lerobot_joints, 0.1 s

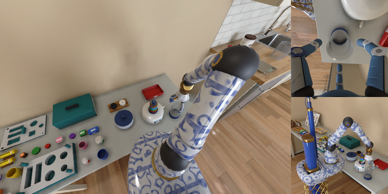R joints 58 29 26 121 -22 34 0, 372 -231 150, 0 0 -100, 96 -30 0, 99, tips 0 -58 146, 50 29 147, -50 29 146. Torso joints 573. Base. Head -17 53. Camera 11 129 829, 58 -17 -80, -29 -96 0
{"j1.pos": 58.3, "j2.pos": 29.2, "j3.pos": 25.6, "j4.pos": 121.1, "j5.pos": -21.9, "j6.pos": 33.9, "j7.pos": 0.0, "grip.pos": 70, "thumb_x.pos": 0.0, "thumb_y.pos": -57.9, "thumb_z.pos": 146.3, "index_x.pos": 49.7, "index_y.pos": 28.8, "index_z.pos": 146.9, "middle_x.pos": -50.0, "middle_y.pos": 28.8, "middle_z.pos": 146.5, "t1.pos": 572.6, "forward.pos": 0.0, "left.pos": 0.0, "turn_left.pos": 0.0, "pan.pos": -16.7, "tilt.pos": 52.7}

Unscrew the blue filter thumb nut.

{"j1.pos": 58.3, "j2.pos": 22.9, "j3.pos": 27.0, "j4.pos": 120.6, "j5.pos": -15.9, "j6.pos": 39.6, "j7.pos": 11.9, "grip.pos": 71, "thumb_x.pos": 0.0, "thumb_y.pos": -58.3, "thumb_z.pos": 146.3, "index_x.pos": 50.3, "index_y.pos": 28.7, "index_z.pos": 146.8, "middle_x.pos": -50.6, "middle_y.pos": 29.4, "middle_z.pos": 146.4, "t1.pos": 572.4, "forward.pos": -0.1, "left.pos": 0.1, "turn_left.pos": 0.0, "pan.pos": -16.7, "tilt.pos": 52.7}
